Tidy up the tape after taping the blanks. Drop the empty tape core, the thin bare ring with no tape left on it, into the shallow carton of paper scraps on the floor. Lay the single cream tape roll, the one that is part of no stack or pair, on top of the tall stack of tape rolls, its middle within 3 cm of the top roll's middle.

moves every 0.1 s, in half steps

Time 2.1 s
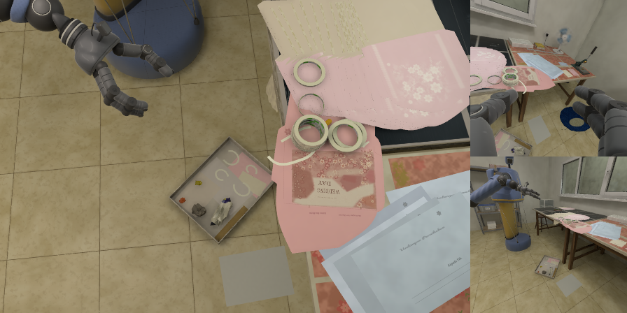C570 R458708368579540454459478411095t500435677i515553678m485553678e297719441

R583542545510510503500t500509500i500488492m500488492
R583542545510510501500t500509500i500488487m500488487
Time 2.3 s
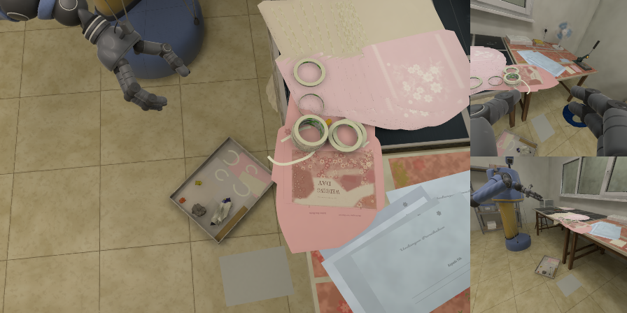C570 R467713373576543452456481412082t500441677i515545675m485545675e303720437

R583542545510510501500t500510500i500488485m500488485
R583542545512510503500t500510498i500489490m500489490
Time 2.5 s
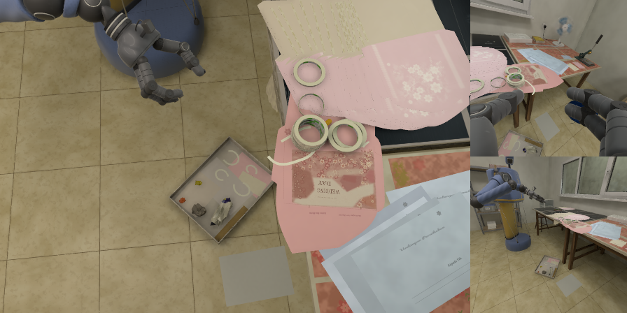C570 R476718377574545450452484414067t500447677i515537665m485537665e311723434

R583542547512510503500t500512491i500489495m500489495
R579540544510510503500t500512485i500491498m500491498
